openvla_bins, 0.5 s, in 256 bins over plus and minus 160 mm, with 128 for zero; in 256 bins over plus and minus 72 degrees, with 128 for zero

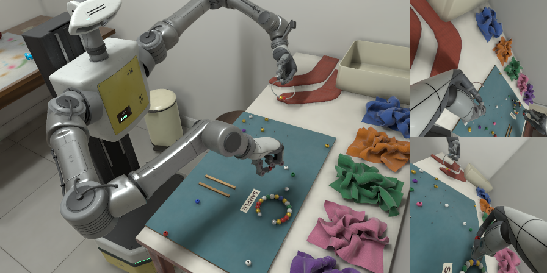R 187 94 932, 30 75 59, 83 -52 23, 0, tips 18 40 123, 19 63 123, 7 48 67, -11 47 60. L 281 -211 1194, -42 74 -52, -67 -64 -37, 1, tips 17 -39 134, 17 -63 135, 7 -49 68, -11 -47 60. Camera 786, -11 -75 -65

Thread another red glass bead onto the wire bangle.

153 57 185 125 136 119 0 128 128 128 128 128 128 128 128 128 128 128 128 128 128 128 128 128 128 0 128 128 128 128 128 128 128 128 128 128 128 128
